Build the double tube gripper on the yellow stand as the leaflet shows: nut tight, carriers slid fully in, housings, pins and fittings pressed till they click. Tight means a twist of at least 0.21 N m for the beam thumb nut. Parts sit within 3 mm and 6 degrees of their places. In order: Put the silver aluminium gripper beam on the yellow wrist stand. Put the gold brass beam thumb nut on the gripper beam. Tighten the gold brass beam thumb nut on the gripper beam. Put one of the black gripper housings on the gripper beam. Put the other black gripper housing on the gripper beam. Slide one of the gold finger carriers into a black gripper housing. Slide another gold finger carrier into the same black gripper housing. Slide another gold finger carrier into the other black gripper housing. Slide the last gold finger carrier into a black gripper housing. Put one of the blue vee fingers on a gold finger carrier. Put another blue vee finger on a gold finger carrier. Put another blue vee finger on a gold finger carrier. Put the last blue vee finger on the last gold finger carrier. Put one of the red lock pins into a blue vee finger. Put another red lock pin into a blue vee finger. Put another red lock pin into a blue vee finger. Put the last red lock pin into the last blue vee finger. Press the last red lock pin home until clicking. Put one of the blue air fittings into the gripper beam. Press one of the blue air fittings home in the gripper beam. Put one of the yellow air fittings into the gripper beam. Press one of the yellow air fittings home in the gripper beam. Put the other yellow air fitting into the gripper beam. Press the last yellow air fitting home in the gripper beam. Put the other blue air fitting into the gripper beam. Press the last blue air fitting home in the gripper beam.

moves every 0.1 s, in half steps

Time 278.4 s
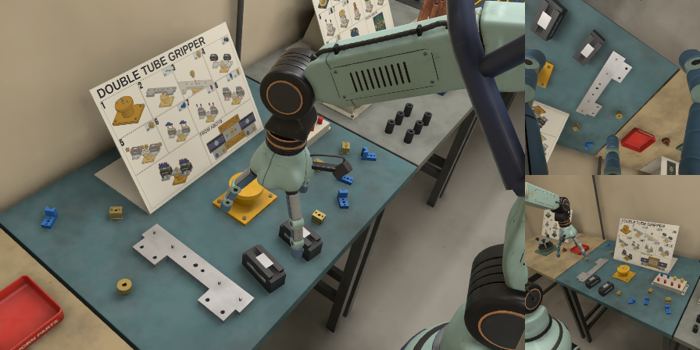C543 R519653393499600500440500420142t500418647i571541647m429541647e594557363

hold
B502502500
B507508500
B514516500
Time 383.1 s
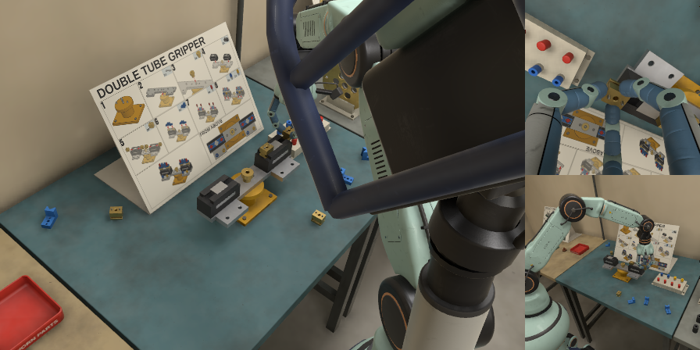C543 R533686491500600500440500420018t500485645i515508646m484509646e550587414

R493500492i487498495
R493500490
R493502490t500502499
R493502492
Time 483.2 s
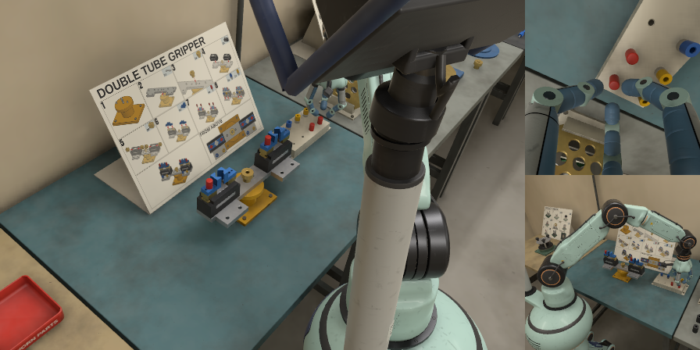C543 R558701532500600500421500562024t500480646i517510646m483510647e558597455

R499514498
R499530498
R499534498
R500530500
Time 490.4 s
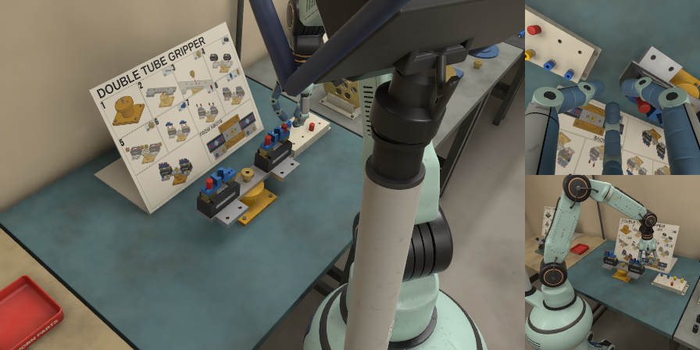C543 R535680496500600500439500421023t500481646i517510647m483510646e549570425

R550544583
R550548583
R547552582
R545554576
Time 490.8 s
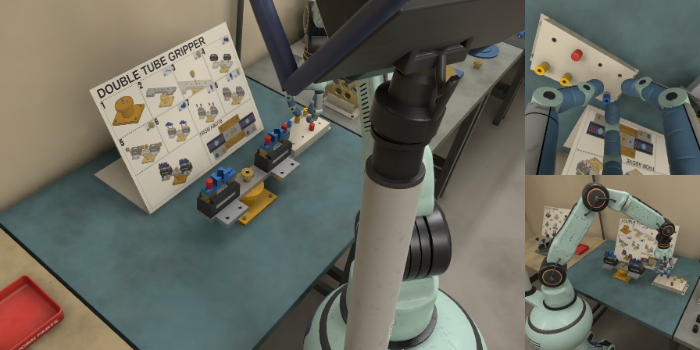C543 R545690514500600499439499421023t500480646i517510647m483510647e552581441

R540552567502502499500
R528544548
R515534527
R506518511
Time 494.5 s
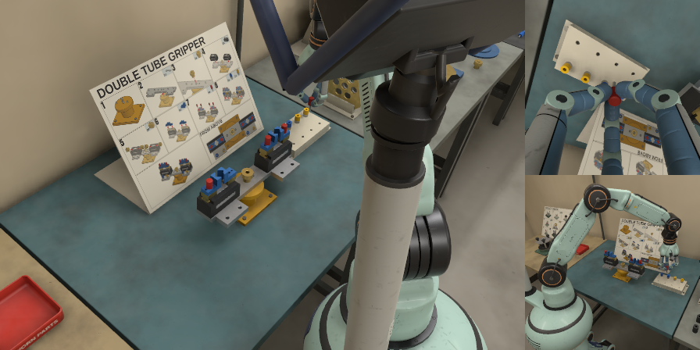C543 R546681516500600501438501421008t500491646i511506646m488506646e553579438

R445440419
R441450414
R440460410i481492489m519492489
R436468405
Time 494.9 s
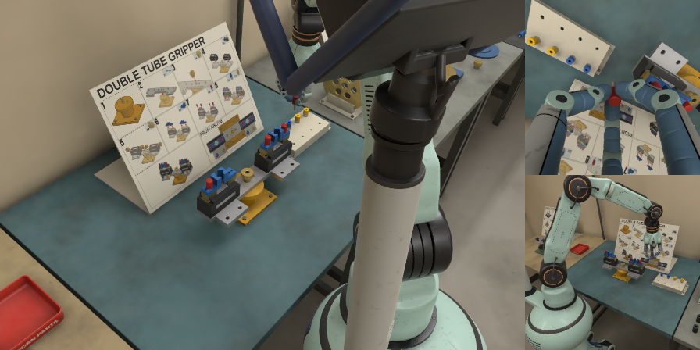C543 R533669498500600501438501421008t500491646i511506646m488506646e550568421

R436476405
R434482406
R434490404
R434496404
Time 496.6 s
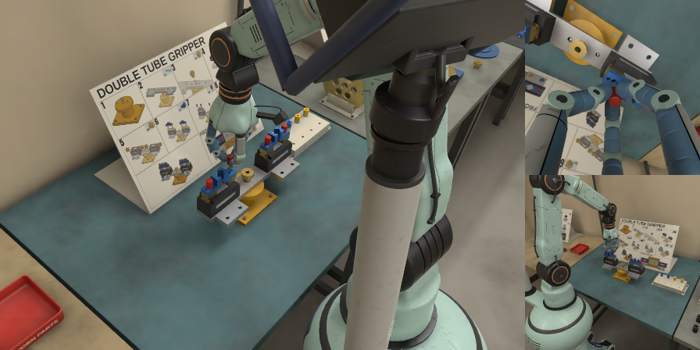C543 R499673448500600500438500421008t500491646i511506646m488507646e548560396

R498506501500502513500i476490485
R498508501499502511500t500513493i477490486
R498508501498500507500m524491485
R498510501
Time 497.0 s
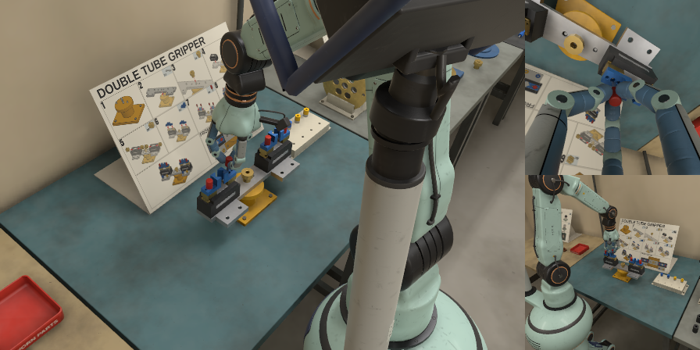C543 R499675448491600499438494422007t500491645i511506646m488507646e549559396

R501512502
R500514500
R500518500
R500522500
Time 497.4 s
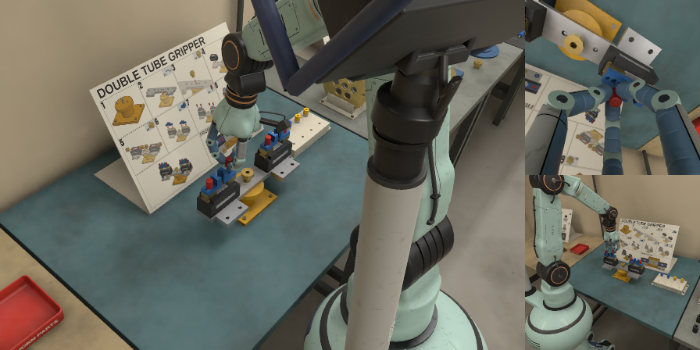C543 R499676449490600499438493422007t500491645i511506646m489507646e549559397

R499526498t500514492i478488486m521488487
R498500501500500500500
hold
hold
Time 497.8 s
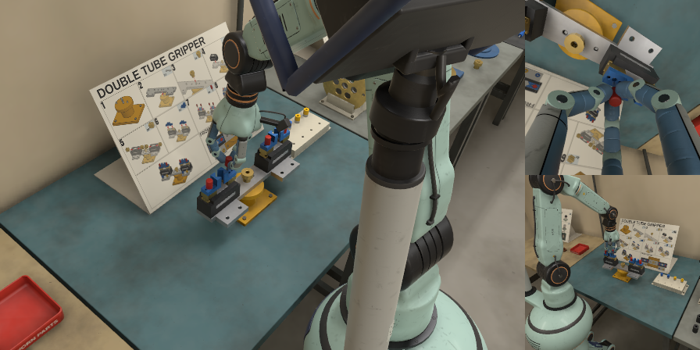C543 R499675449490599499438493422007t500491645i511506646m488506646e549559397

hold
hold
hold
R499494498
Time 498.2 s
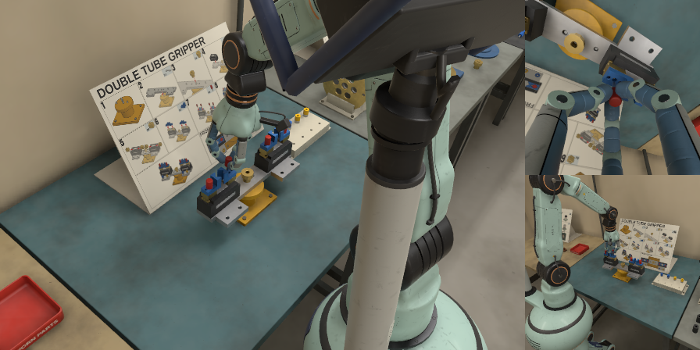C543 R499675449490599499438493422007t500491645i511506646m488506646e549559397

R501486497
R499486498
hold
hold
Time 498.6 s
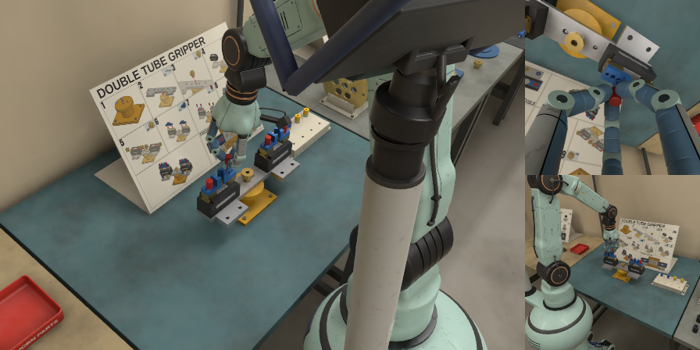C543 R498673448490600499438493422007t500491645i511506646m488506646e550559395

hold
R503502501
R503506503501502502500
R503510501
R502512499501500502500m522489486
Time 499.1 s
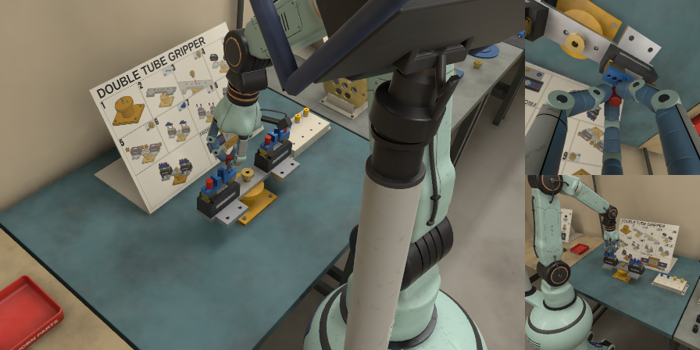C543 R499674449489599500438493422007t500491645i511506646m488506646e550559396

R500512500
R500512500
R500514500
R500518500
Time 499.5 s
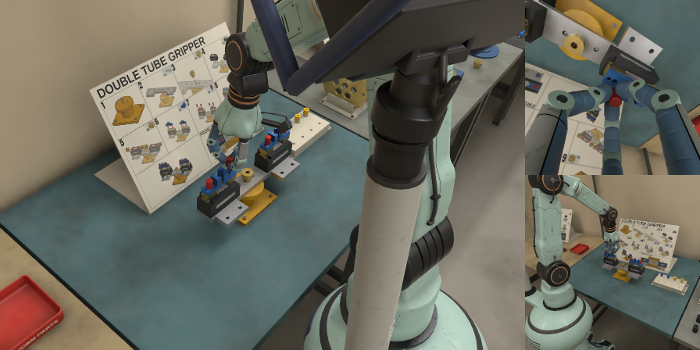C543 R499676449488599500438493422007t500491645i512506646m489506646e549559396

R500522500
R498526501
R498500501
hold
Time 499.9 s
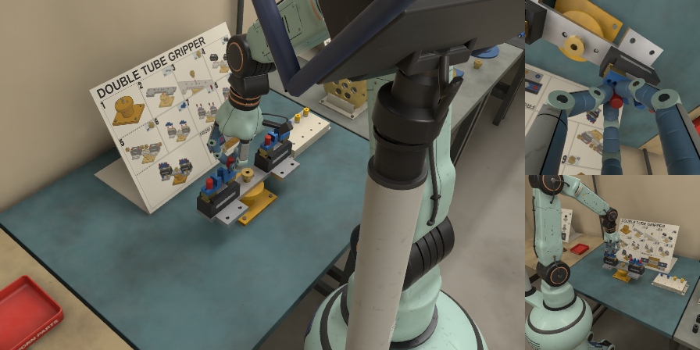C543 R499676449488599500438493422006t500492645i512505646m489505645e549559396

hold
hold
hold
hold
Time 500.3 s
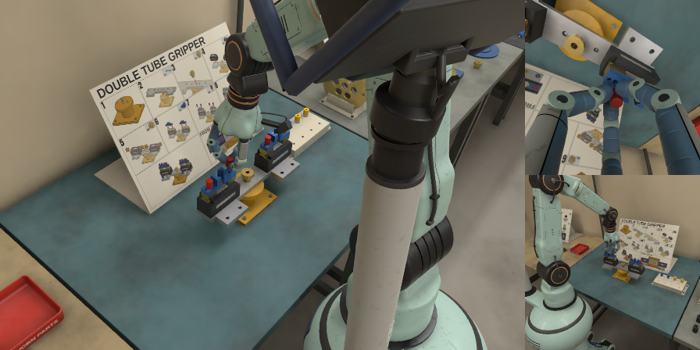C543 R499676449489599500438493422006t500492645i512505646m489505645e549559396

R500488500
R500478500
R499482498
hold
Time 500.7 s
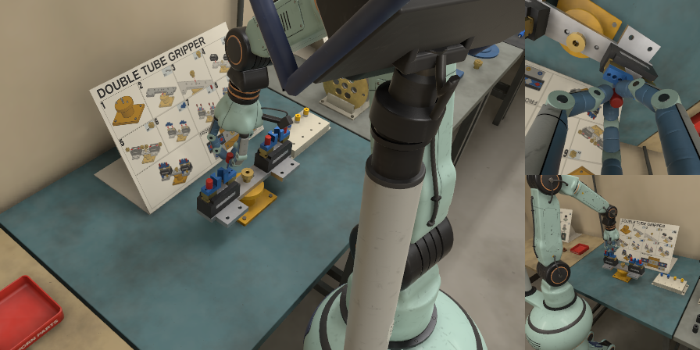C543 R499673449489599500438493422006t500492645i512505646m489505645e551559395

R500500500
hold
hold
R501504502499500496500
R501506502498500494500
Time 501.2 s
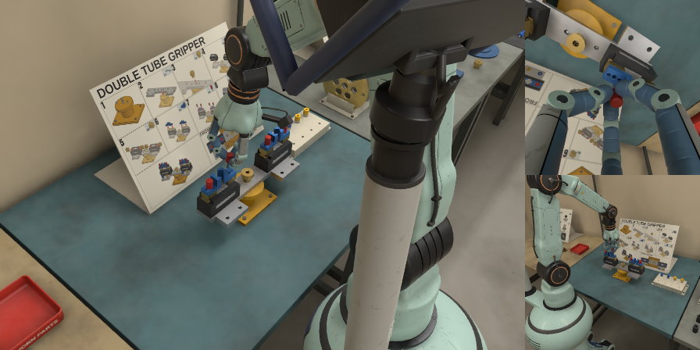C543 R499673449490599499438493422006t500492645i512505646m489505645e550559395

R501508502498500494500
R503508501498500494500
R503510501
R500512500499500498500
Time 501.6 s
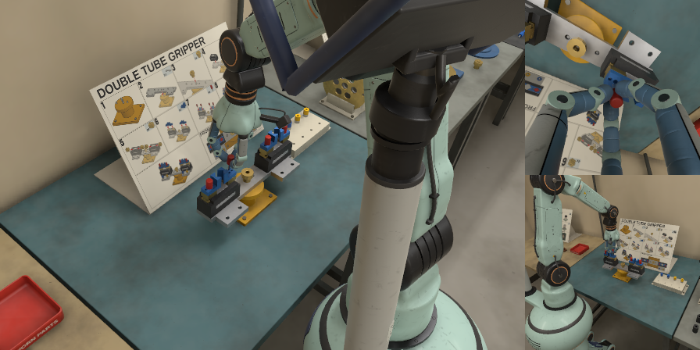C543 R500675449493600498438494422006t500492645i512505646m489505645e548560397

R500512500
R500510500
R500512500
R500512500
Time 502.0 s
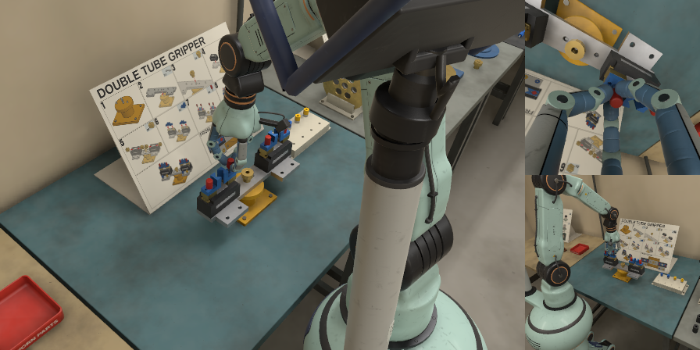C543 R499677449494600498438495422006t500492645i512505646m489505645e547560398

R500512500
R498514501
R499516503
R501514502
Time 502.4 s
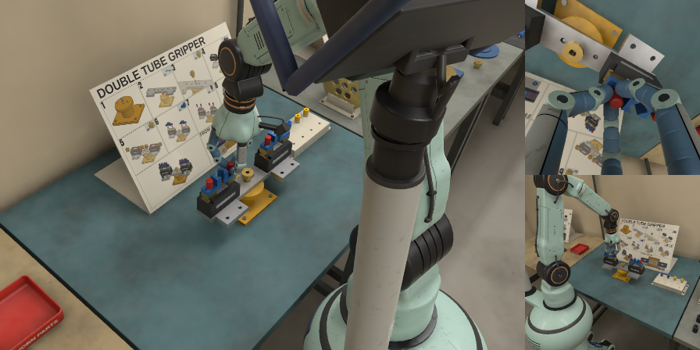C543 R499679449494600498438495422006t500492645i512505646m489505645e546561400

R500516500
R498518501
hold
R501514502
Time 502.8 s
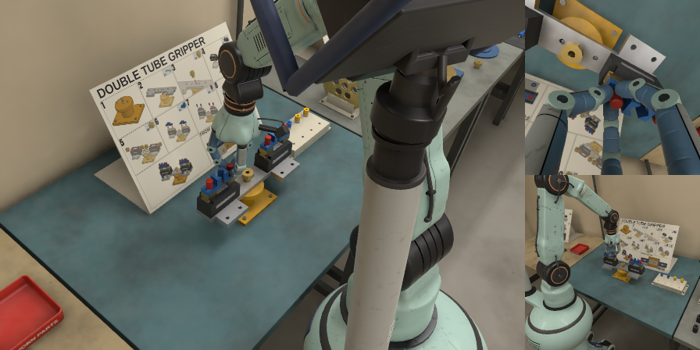C543 R499681449494600498438494422006t500492645i512505646m488505646e546561400

hold
hold
Rt500510494i483491490m517492490
R500510500t500503498i494497497m506497497
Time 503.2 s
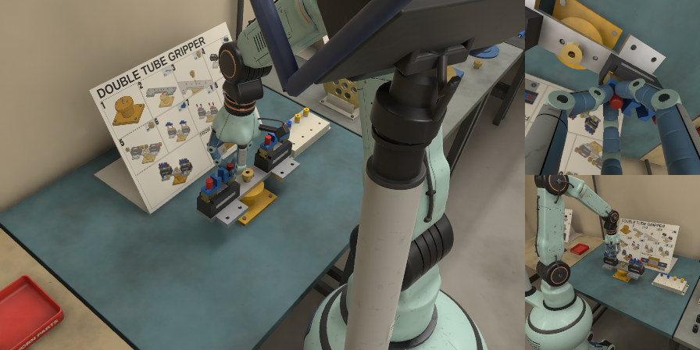C543 R500681449494600498438494422006t500492645i512505646m488504646e546561400

R500508500t500499500i501500500m499501500
Rt500497500i503502500m498502500
R501506502t500499500i501501501m500501500
R500500500t500498500i503501501m498502500
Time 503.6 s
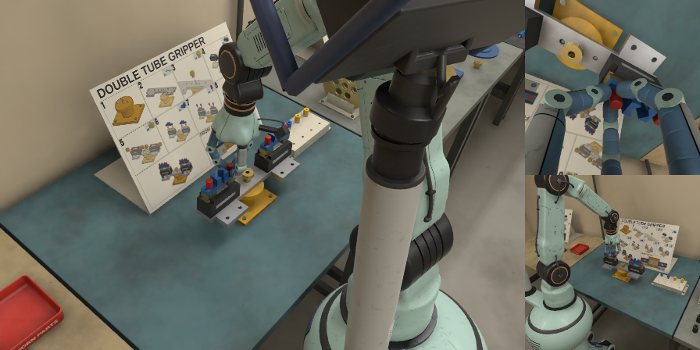C543 R499681449494600498438494422010t500490645i513506645m486505645e546561400

R500496500t500497500i504502501m497502500
R500492500m497502500
R500488500t500497500i501501500m499501500
R498488501t500496501m500501501
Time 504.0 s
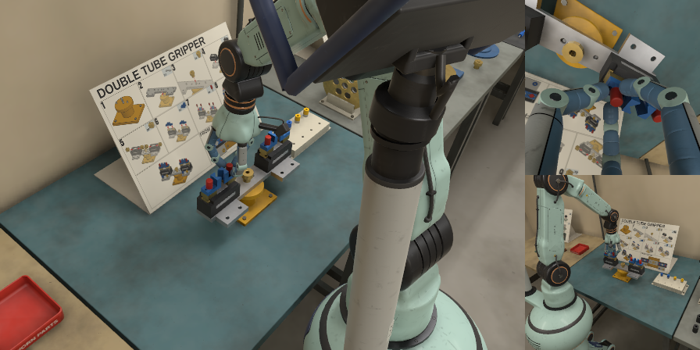C543 R500679449494600498438495422017t500487645i516508646m483507646e546561399

R498490501i500501501m501501501
R499490498t500497502m501501501
R499490498t500498501
R497490499m500501500
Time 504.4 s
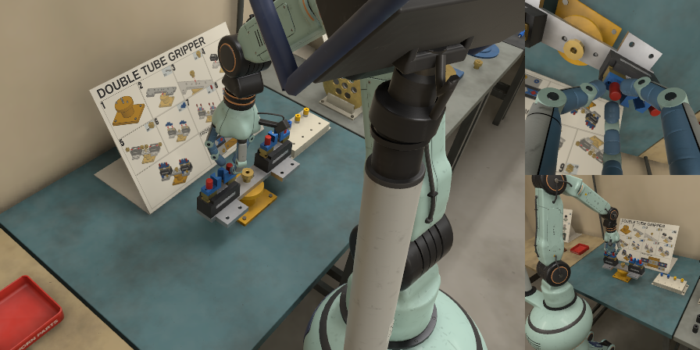C543 R499677449494600498438495422020t500483647i517509647m484508647e547560398

R497490499t500499500
R499488498
R499488498
R497490499
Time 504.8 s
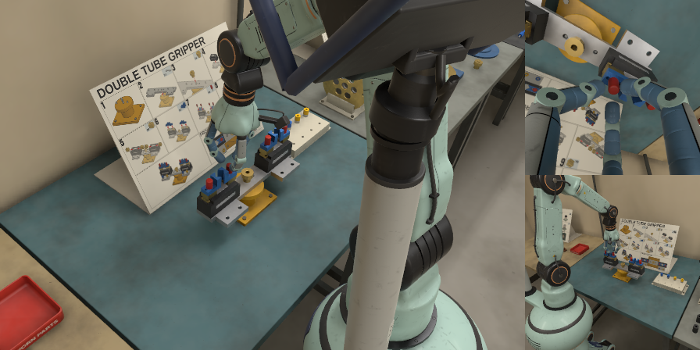C543 R499674449494600498438495422021t500482647i517509647m484509647e548560397

R497492499t500505500i495498500m504498500
hold
Rt500505500i495497500m504498500
R500502500t500505500i495497500m505497500
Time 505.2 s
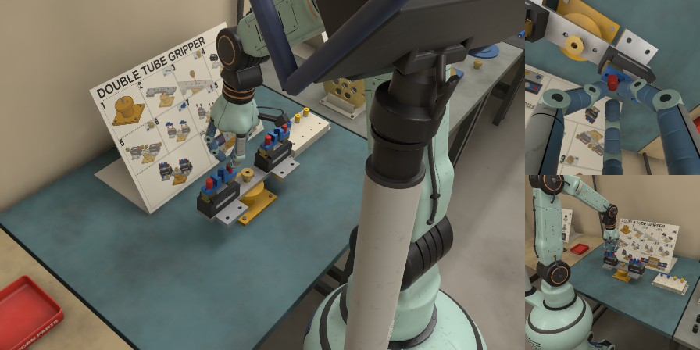C543 R499673448494600498438495422013t500486647i513507647m487508647e549559396

Rt500505500i495497500
R500502500t500505500i494497499m505497500
R500504500t500505500i494497499m505497500
Rt500505500m505497500
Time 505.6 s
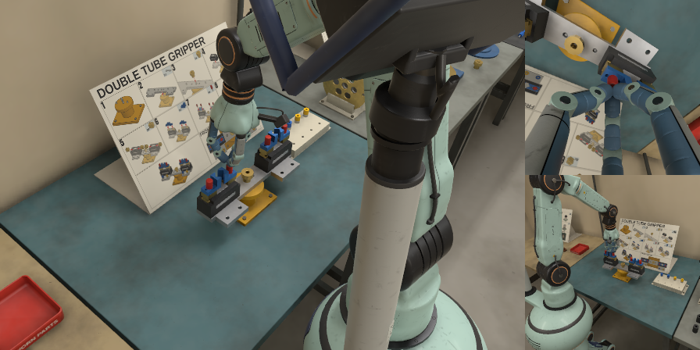C543 R499674448494600498438495422002t500492647i507504647m492505647e548560397

R500504500t500502499i497498498m503498498
R500506500t500505497i493496496m506496496
R500508500t500506497m507496496
R500510500i493496497
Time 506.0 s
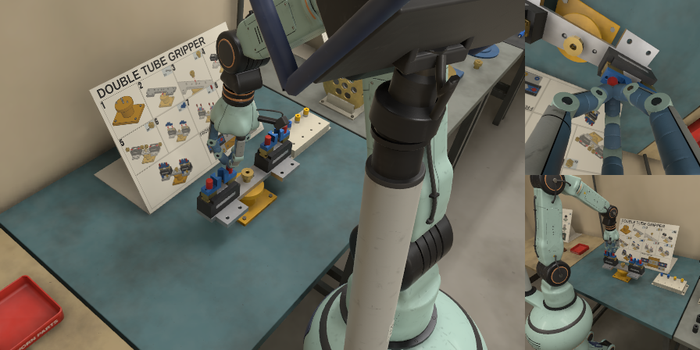C543 R499675448494600498438495422000t500493647i506504647m493504647e548560397

R500512500t500505498
R500514500
R500516500
R499520503i495497498m506496497
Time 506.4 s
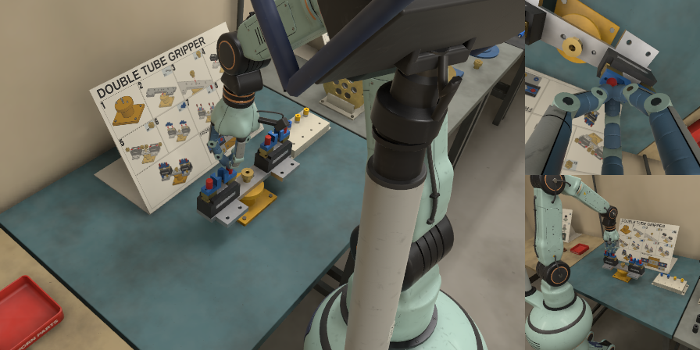C543 R499676448494600498438495422000t500493647i505504646m493504647e548560397

R499524503t500507496i492494496m509495495
R499500503
R499500503
Rt500508496i491494495m510495494
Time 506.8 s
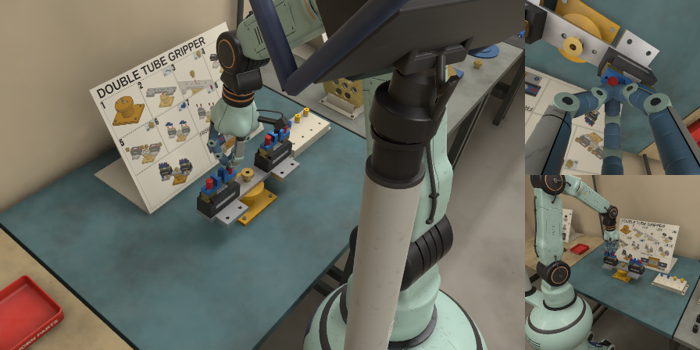C543 R499675448494600498438494422000t500493647i505504647m493504647e548560397

Rt500509496i490494494m511494494
Ri489493494m512493493
Rt500510495i488492493m513493492
Rt500511494i487492492
R500496500t500507495i491494494m510495493
R501488502t500501498i498499498m503498497
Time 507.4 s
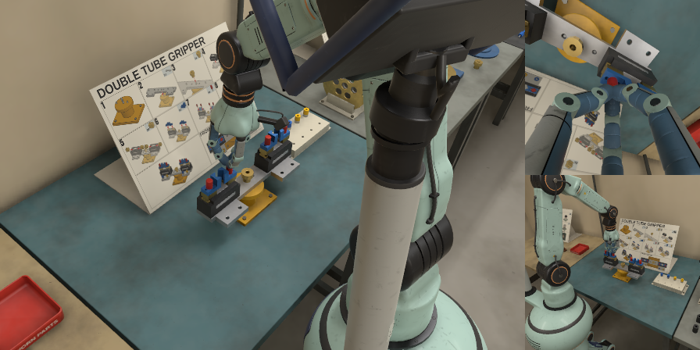C543 R499675448494600498438495422000t500494647i505504647m493504647e548560397

R508482518501504502500t500487500i511507500m490506500
R519480540499510503500t500486500i512507500m489506500
R533484569499520503500t500489500m490506500
R542492594499528504500
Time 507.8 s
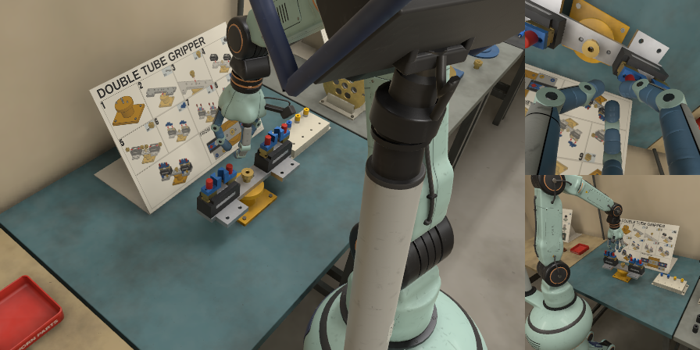C543 R503671457492600498432493427021t500480647i515510646m484509646e549560399

R549498606497536505500
R552504609498542507500i501500500m500501500
R551512608498546507500
R551520608498548507500
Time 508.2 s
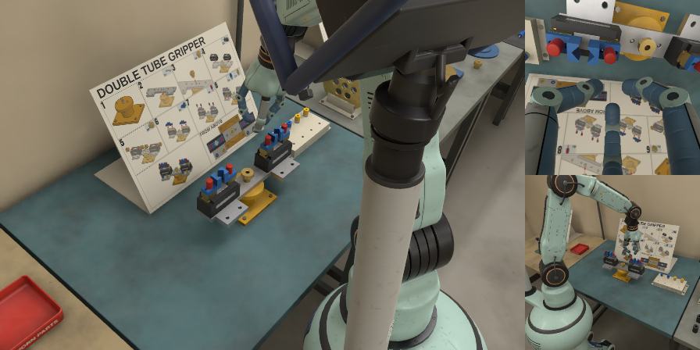C543 R513672480486599498414487451025t500480646i517510647m483510646e548564412

R551528606498548507500
R548536604496550508500
R547548601496548508500
R544562593496544508500
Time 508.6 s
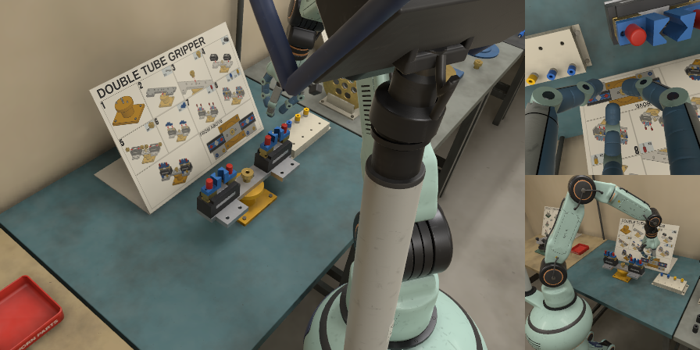C543 R524680503481598501403481485025t500480646i517510647m483510646e549573429

R534578575496538508500
R525588557496532506500
R515580533497524505500
R507558515501514502500
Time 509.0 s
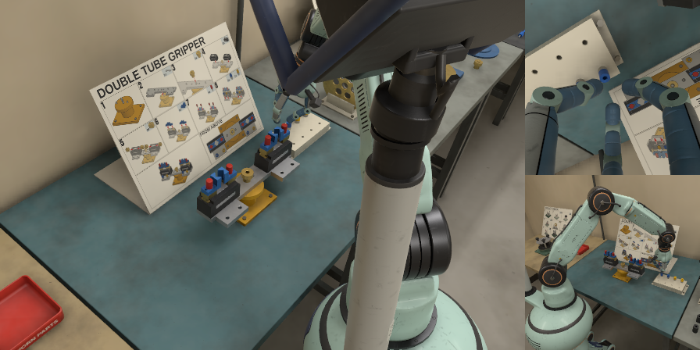C543 R530697516476597502403476509025t500480646i517510647m483510646e551585444

R501530502500506500500
R499512498
hold
R500500500
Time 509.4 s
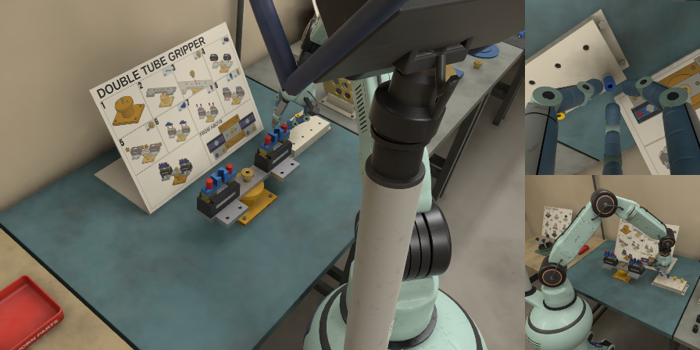C543 R530701516476597502404476512025t500480646i517510647m483510646e551587446

R498500501
R500510500503502501500
R500522500503504501500
R501526502502502499500
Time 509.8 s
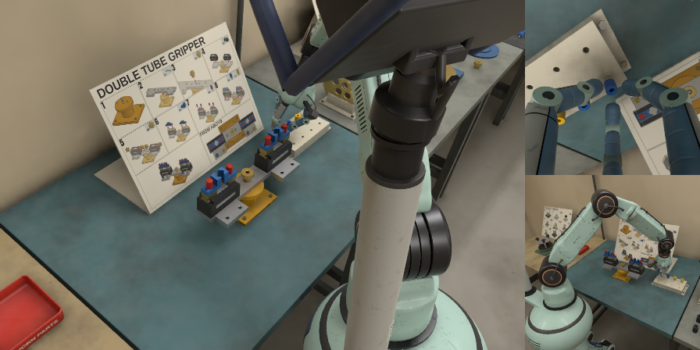C543 R530704516476597504404475513025t500480646i517510647m483510646e551587447

R501526502
R500516500
hold
hold
Rt500504500i496497500m504497500
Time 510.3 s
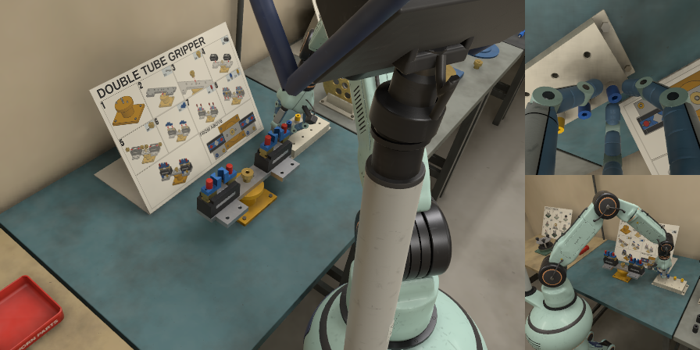C543 R530707516476597504404476513025t500480646i517510647m483510646e551589448

hold
Rt500504500i496497500
Rt500504500i495498500m504498500
Rt500504500i495498500m504498500
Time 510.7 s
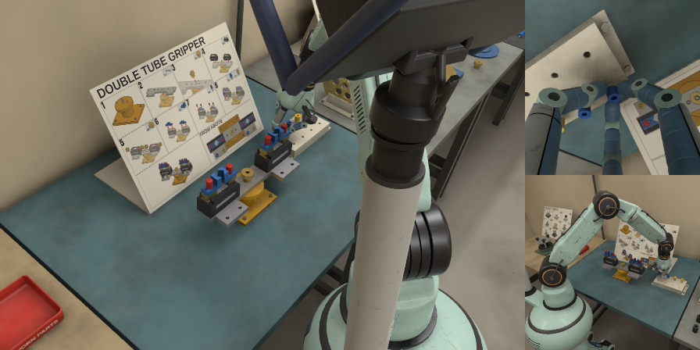C543 R530706516476597504404476513015t500484646i513507647m487508646e551589448

Rt500504500i497499500m504498500
Rt500504500i500500499m500500499
Rt500502499i495497497m504498498
Rt500505497i489494494m509495495
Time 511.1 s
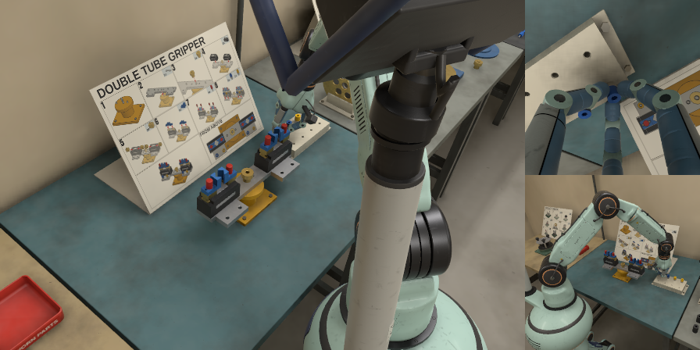C543 R530706516476597504404476513012t500487647i513507647m487508647e551589448

Rt500508495i485491492m515491492
Rt500510495i485492492m515492492
hold
hold
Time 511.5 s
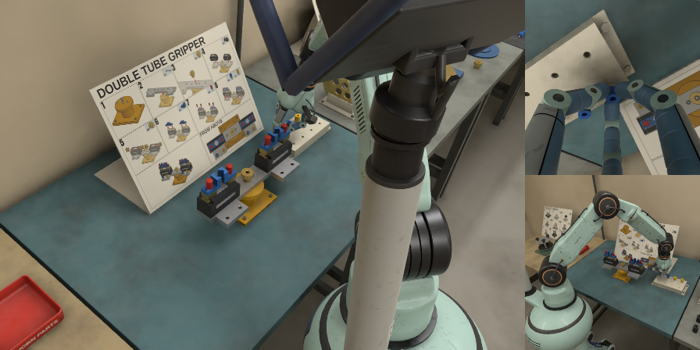C543 R530706516476597504404476513009t500488646i511505646m488506646e551589448

R500484500
R500468500502502499500
R508452493502504499500
R519444481500508500500
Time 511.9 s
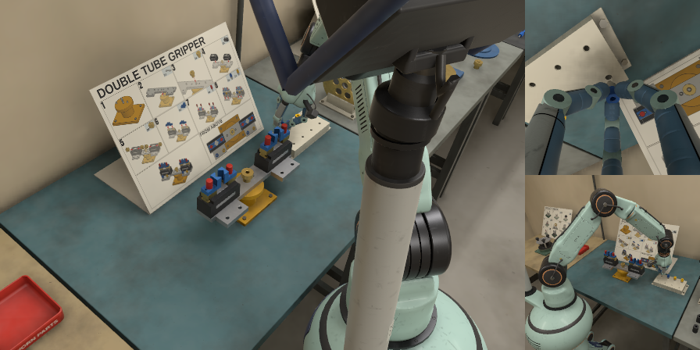C543 R530702516476597505404476514009t500488646i511505646m488506646e551585445

R529432459497514499500
R532428437497520499500
R529436419499524496500i486494493
R526448405497528497500
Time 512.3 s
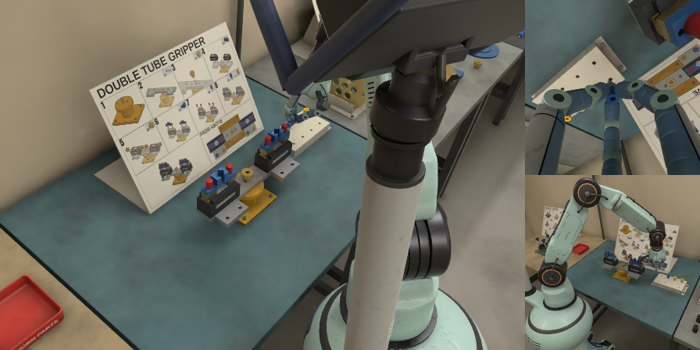C543 R537686504478597508407477528009t500488646i511505646m488506646e554572430

R520460397497530497500
R510474394497528497500
R493494393497528499500
R478514398497526499500
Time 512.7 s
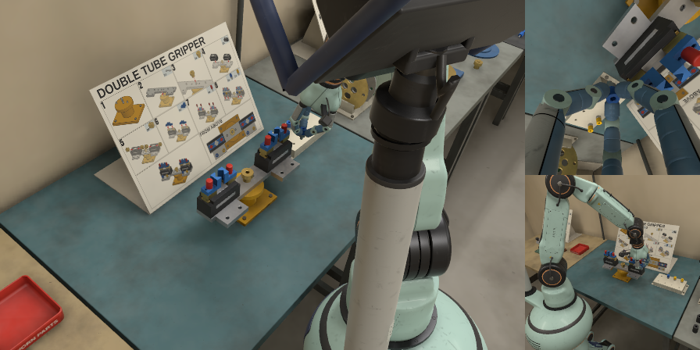C543 R539680481481597512415478548009t500488646i511506647m488506646e555562409

R460534422497522499500
R450548449497518499500
R454546475497512499500
R466534492500506500500
